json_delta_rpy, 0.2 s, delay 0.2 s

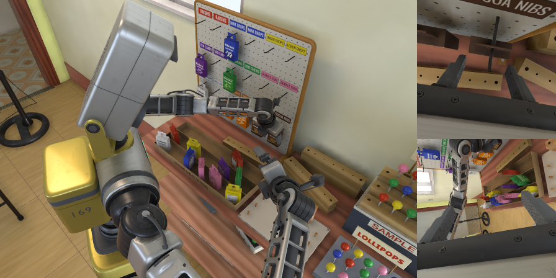R 405 -126 355, 23 85 -47, 26 -52 -81, 110. L 628 171 126, 37 14 -92, 36 -93 0, 66. Base. Camera 62 -569 1002, 26 66 -70, 92 -38 -1

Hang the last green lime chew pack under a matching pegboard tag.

{"left": {"position": {"x": -39.4, "y": -18.2, "z": 5.5}, "rotation": {"roll": -1.8, "pitch": 12.2, "yaw": -13.1}}}
